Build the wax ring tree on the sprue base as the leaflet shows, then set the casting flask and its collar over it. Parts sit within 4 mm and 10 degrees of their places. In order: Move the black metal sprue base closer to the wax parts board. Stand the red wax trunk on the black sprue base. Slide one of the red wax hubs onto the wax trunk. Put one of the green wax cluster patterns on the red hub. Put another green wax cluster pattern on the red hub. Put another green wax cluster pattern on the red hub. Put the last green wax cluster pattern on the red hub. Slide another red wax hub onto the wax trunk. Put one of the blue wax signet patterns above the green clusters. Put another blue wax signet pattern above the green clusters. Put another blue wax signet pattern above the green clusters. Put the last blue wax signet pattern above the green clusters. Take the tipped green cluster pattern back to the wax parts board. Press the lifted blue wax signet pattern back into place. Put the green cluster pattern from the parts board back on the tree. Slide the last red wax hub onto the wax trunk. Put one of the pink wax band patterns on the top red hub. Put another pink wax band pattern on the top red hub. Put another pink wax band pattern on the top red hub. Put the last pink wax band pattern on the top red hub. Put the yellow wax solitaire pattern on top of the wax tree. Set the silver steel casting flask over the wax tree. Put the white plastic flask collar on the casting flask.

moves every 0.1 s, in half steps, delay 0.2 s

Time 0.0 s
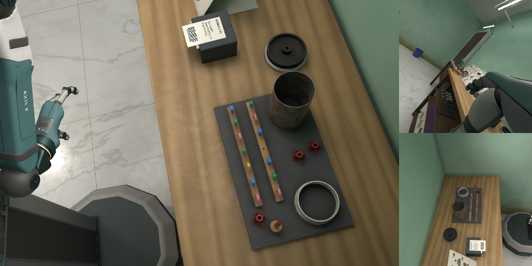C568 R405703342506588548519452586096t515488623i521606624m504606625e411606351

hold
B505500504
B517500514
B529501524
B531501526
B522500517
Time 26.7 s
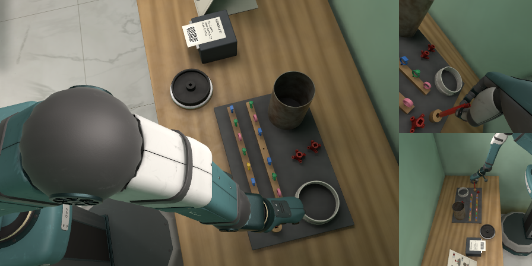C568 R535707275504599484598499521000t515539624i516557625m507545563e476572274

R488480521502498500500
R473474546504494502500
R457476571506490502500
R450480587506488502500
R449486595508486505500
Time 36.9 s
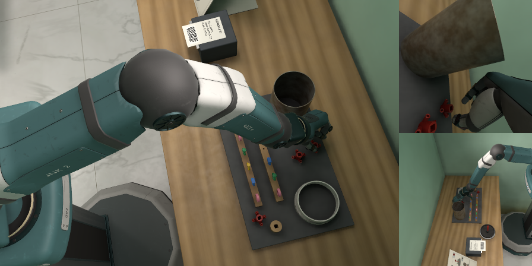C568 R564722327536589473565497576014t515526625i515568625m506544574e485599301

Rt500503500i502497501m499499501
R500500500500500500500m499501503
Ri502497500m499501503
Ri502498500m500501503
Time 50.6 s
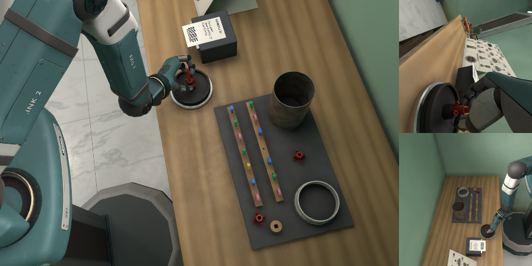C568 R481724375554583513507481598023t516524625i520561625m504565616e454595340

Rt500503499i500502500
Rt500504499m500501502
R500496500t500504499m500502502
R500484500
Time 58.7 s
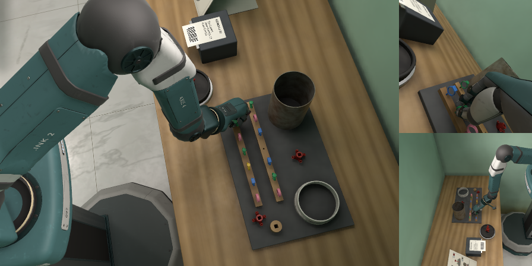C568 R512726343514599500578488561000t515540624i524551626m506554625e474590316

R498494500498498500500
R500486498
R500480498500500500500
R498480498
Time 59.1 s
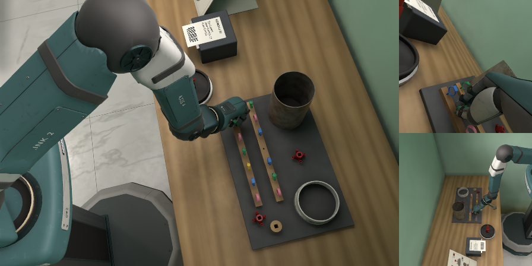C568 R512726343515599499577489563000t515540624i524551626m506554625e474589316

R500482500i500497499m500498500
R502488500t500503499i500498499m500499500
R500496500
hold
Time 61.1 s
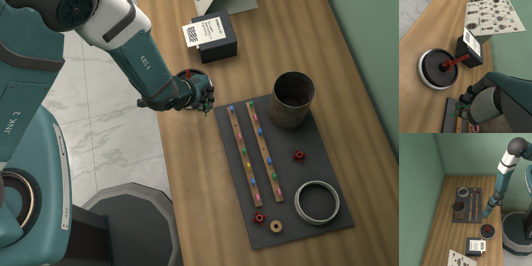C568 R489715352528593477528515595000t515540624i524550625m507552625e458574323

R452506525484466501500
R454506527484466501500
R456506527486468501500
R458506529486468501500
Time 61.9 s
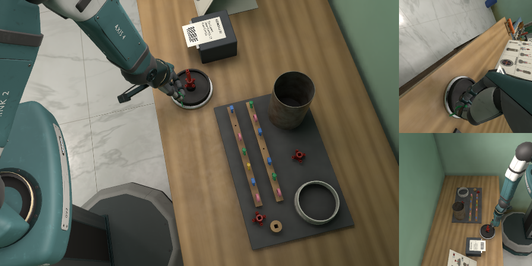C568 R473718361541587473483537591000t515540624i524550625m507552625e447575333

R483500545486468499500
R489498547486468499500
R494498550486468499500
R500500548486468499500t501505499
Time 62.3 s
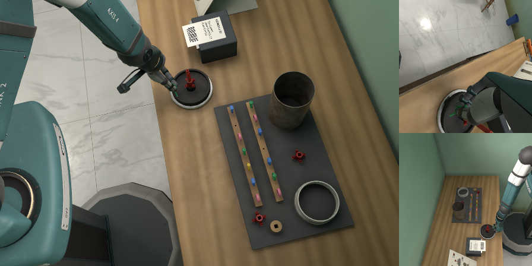C568 R469718370548584474462547580000t515540624i524550625m507552625e442577337

R507500543488474499500t501505498i499497499m499497498
R511502535492480499500t501506498
R512504523494486500500
R511506511m500497499
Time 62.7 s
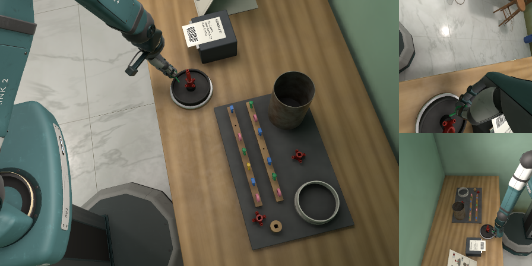C568 R470718380554581477446554565000t515541624i524550625m506552624e441581340

R506504502498498500500i499496499
hold
hold
R500500500
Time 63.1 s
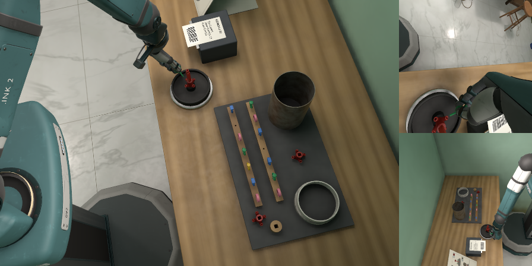C568 R471719382555581478443555561000t515541623i524550625m506552624e442583341

R502500500
R506502496500504502500
R510504495498508502500
R510506499498508502500
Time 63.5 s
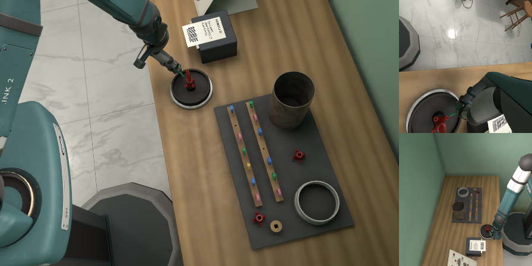C568 R472719382554581477444555561000t515541624i524549625m506552624e442583341

R506506500
R502504500
R502504500
hold
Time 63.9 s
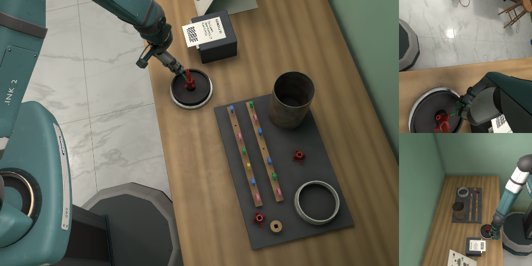C568 R473720382553581475445555563000t515541624i524549625m506552624e444584341

R502502498
hold
R502502496
hold
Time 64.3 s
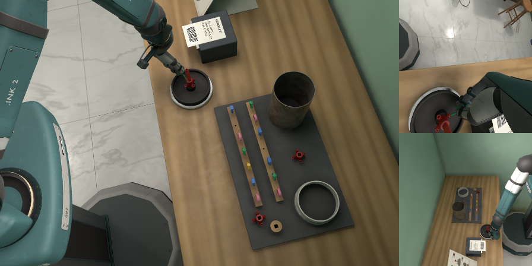C568 R474721382553581475445555563000t515541624i524549625m506552624e444585341

hold
hold
R500500498t501508497i498495498m500496498
R502502496
R504504496
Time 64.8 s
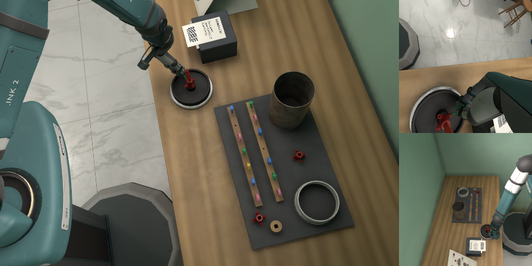C568 R474721381553581475445556562000t515541624i524549625m506552624e444585341

R502504496
R502502496
R502502496
hold
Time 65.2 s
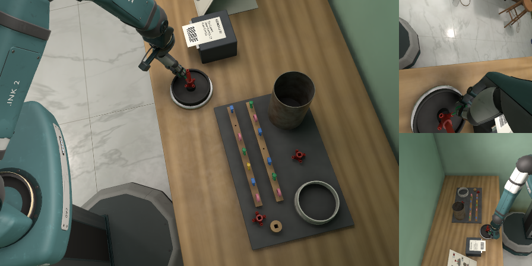C568 R475722381553581475445556562000t515541623i524549625m507552624e445585341

R500500500
hold
hold
hold
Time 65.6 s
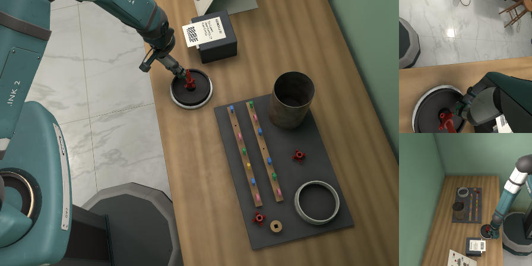C568 R475722381553581475445556562000t515541623i524549625m507552624e445586341

Rt499494501i500503501m500502500
Rm500503500
hold
Rt500494501i500503501
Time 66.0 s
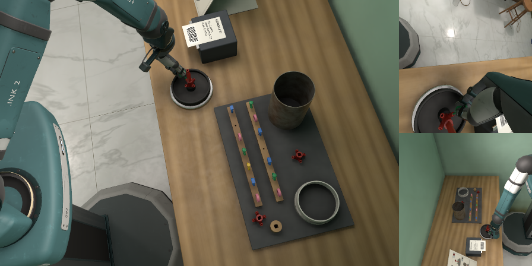C568 R475722381553581475445556562001t514537624i524551626m507554624e445586341

Rt501494501m500499500
Rt500494500i500503500
Rt499495500i499503501m499500501
Rt498495500
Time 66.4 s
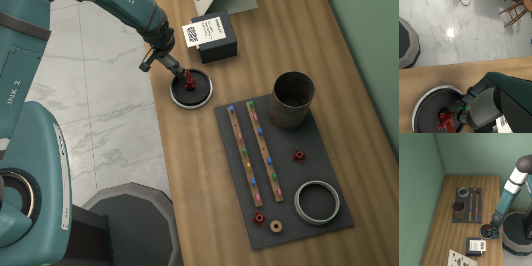C568 R475722381553581475445556562007t515531625i523553627m507554624e445586341

Rt499497500i499503501m499502501
Ri499503501
Ri499503501m499501500
hold
Rt502503500i501505500m501508500
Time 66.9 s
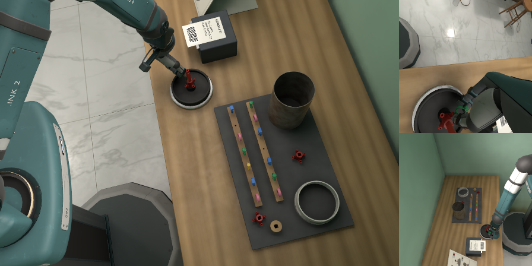C568 R475722381553581475445556562013t513527625i522556627m505555625e445586341

R498498502t502501500i503510499m501510500
R496494506
R491488507500498500500
R489484511500496500500i500501499
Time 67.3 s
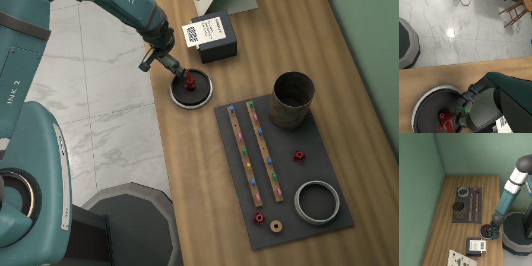C568 R474721381553581475445556562020t515528625i524564627m506564625e444585341

R487480515500496500500
R485476515500496500500
R483478507502500500500
R484480495504508500500
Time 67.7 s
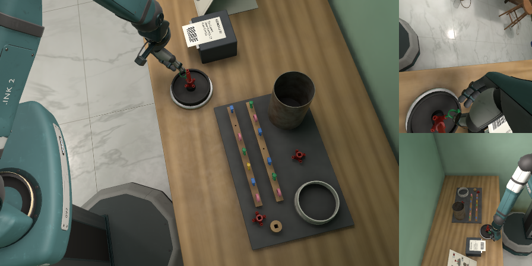C568 R471717384554581476443556561022t515528625i524565626m506565625e442583341

R487482479508520501500
R489484463510528501500
R493488455512532501500
R497490454512534503500
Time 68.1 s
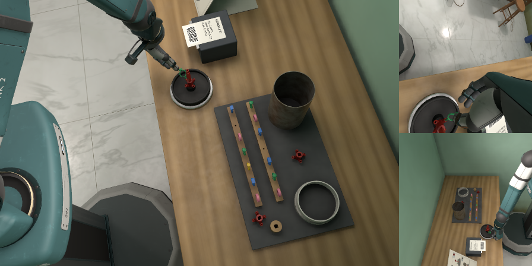C568 R468714380550583474451552571022t515528625i524565626m506565625e440577338

R502492452512534503500
R506494450514534501500
R510496449514534501500
R514498449514534501500
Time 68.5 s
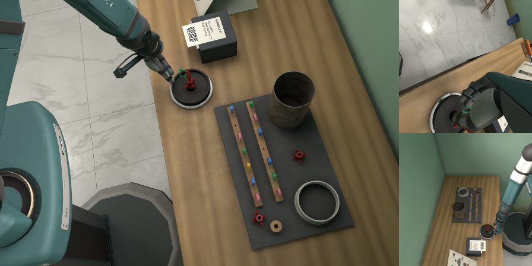C568 R468712370542586471471543585022t515528625i524565626m506565625e441572333

R520498449514534501500
R522500447512534501500
R526502448512534501500
R530504450514534499500
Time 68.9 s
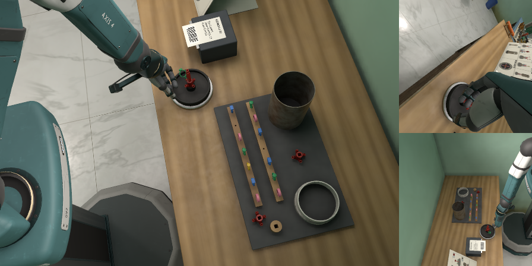C568 R471712359533590470494534594022t515528625i524565626m506565625e445569328

R534504450514534499500
R538504451512534499500
R540504453514534499500
R541506455514534499500
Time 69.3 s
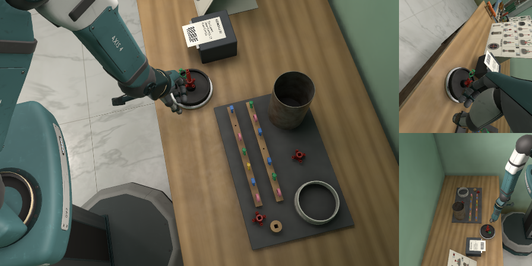C568 R478713349525593472519524595022t515528625i524565626m506565625e452569323

R543506457514532499500
R543506457512532499500
R545504459514534499500
R547504461514534499500
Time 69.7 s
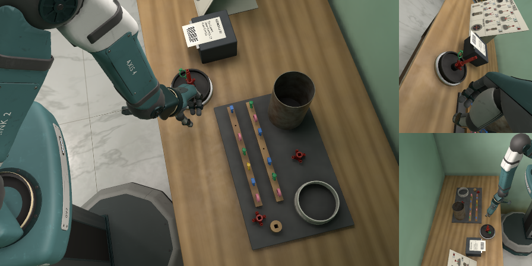C568 R487714339518596477545513588022t515528625i524565626m506565625e459571318

R547504463514532499500
R547504463514532499500
R547504465516534499500
R548504469516534499500
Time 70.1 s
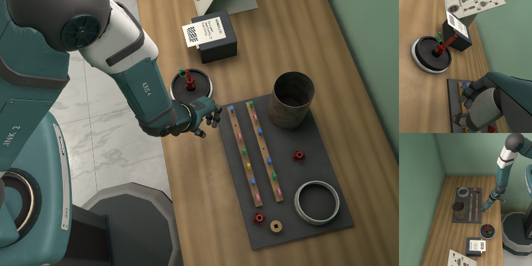C568 R496715333514597483563505577022t515528625i524565626m506565625e466574312

R548506471516532499500
R548506471516532499500
R548506471518532499500
R548508473518530499500
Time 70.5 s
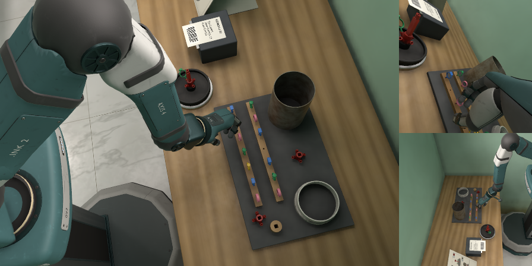C568 R507716327510599494582495556022t515528625i524565626m506565625e471577307

R542510477516526499500
R534514480512520499500
R525514486508514499500
R515514491506508498500
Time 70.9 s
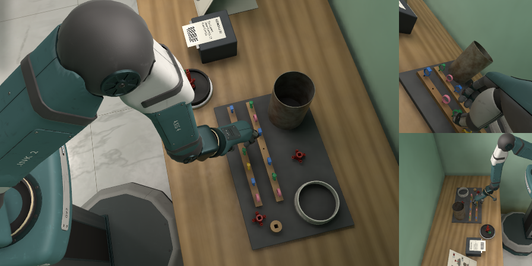C568 R515718323510599502591490541022t515528625i524565626m506565625e476581303

R506508496
R502504498
R500500498500500500500
hold
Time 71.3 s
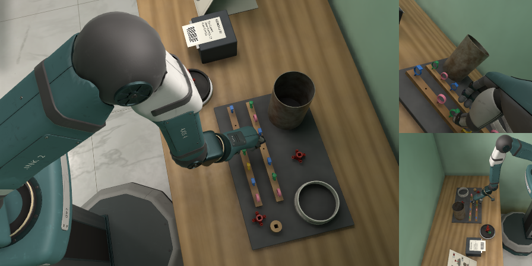C568 R517720323511599504592488537022t515528625i524565626m506565625e478584303

R500500500
hold
R500508500
R498520500
R500528502
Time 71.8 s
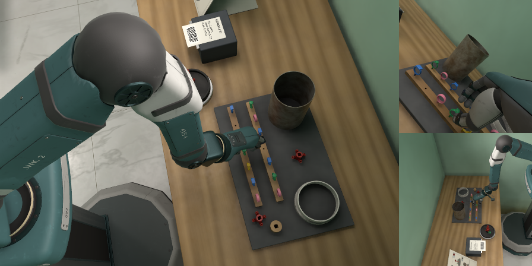C568 R517721323511599504592488537022t515528625i524565626m506565625e478584303

R500528502
R500520500
hold
hold
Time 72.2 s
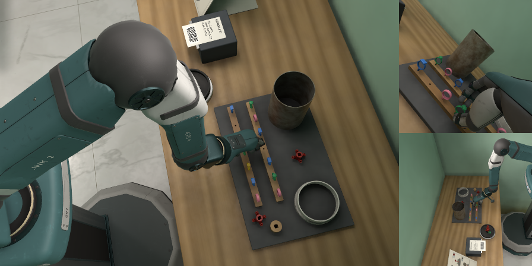C568 R517727323511599504592489537022t515528625i524565626m506565625e480590304

hold
Rt500506500i500494500m500495500
hold
Ri500494500m500495500
Rt500505500i500494500m500495500
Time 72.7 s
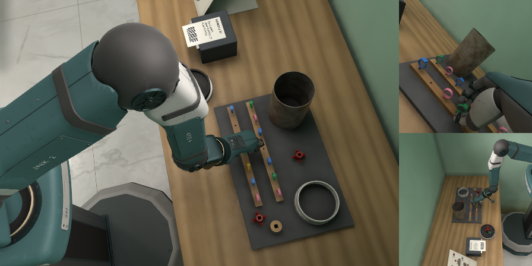C568 R517727323511599504592488537013t515533625i524560626m506561625e481590304

Rt500505500i500494500m500495500
Rt500505500i500494500m500495500
Rt500505500i500494500m500495500
Rt500505500m500495500
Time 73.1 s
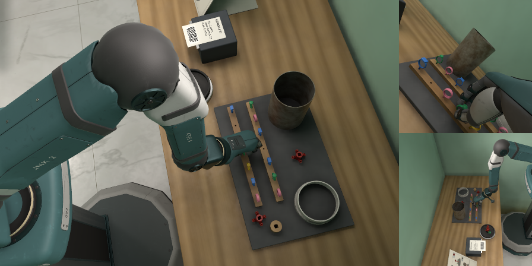C568 R517727323511599504592488537003t516537625i524554626m506556626e481590304

Rt500502499m500499499
Rt500505498i499496498m500498498
Rt500508496i498495497m500497497
Rt500507497m500496498
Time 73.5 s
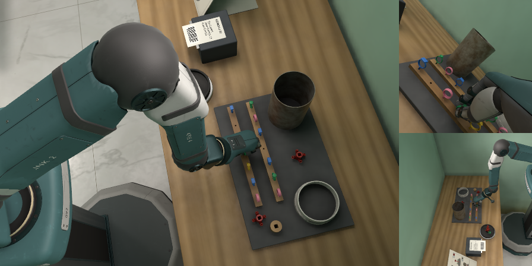C568 R517727323511599504592488537000t516539625i524552626m506555626e481590304

Rt501507498i499495498m500495498
R498496500t501505499
R498488500
R498482498i498494498m499495498
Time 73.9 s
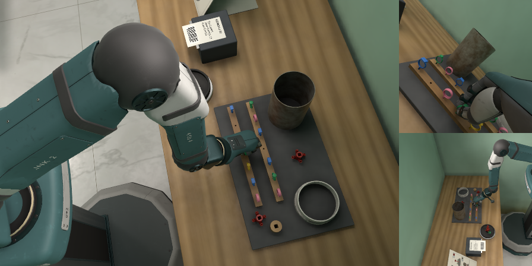C568 R517726323511599504592488537000t515542624i524552626m507554625e481590304

R498480498
R498480500
R502484500t501504499i499498500m500499500
hold
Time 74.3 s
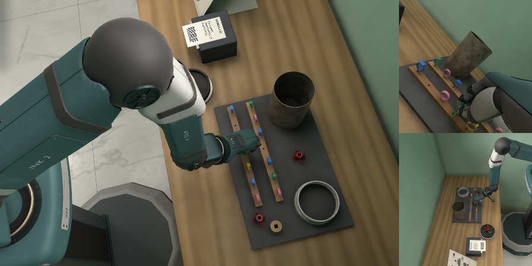C568 R517722323511599504592488537000t515542624i524550625m506553625e479586303

hold
Rt501503499m500498499
Rt501504499i500496499
R498492506500500502500
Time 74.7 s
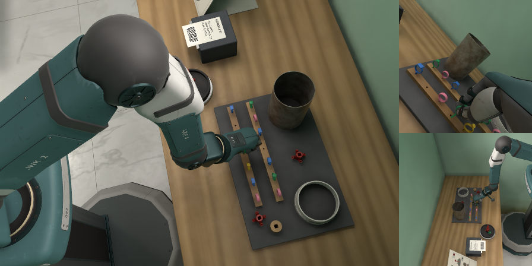C568 R517722323511599504592488537000t515541624i523551626m506553625e478585303

R493480514500498504500t501505499m500497499
R484474533497494510500
R474474558495488518500
R468478582492482523500t501506498
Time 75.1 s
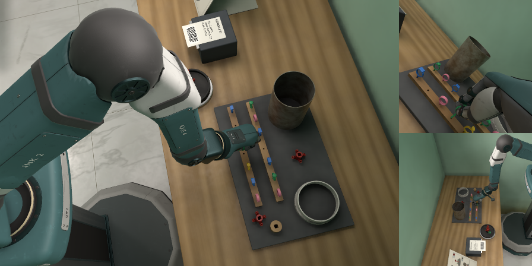C568 R515718326507600504592492539000t515541624i524550626m507553625e475581304

R465484596490482527500
R466490602488482527500
R468498604486482527500t501507497i498496498
R470502606486482527500m499496498
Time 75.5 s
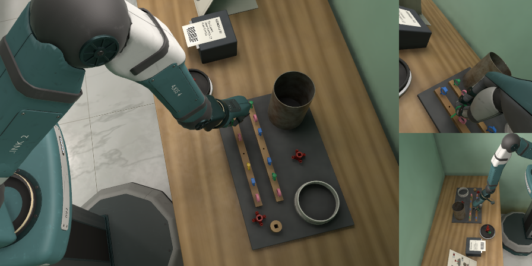C568 R507715344488599496585512551000t515542624i524550626m507553625e467576313

R470504608484484525500
R466504606482484525500
R462504602480484523500
R461506589483486519500
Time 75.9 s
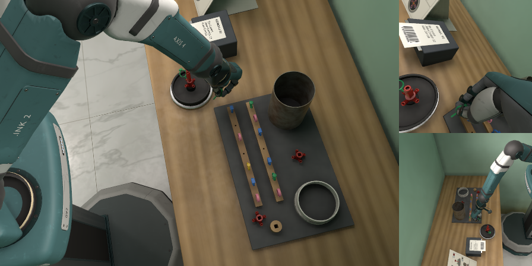C568 R500716366471594481574535558000t515542624i524550625m506553625e462581325

R461508571485488517500
R466508550487490511500
R474510526494494506500
R485510509498496504500t501505499i499497499m500498499
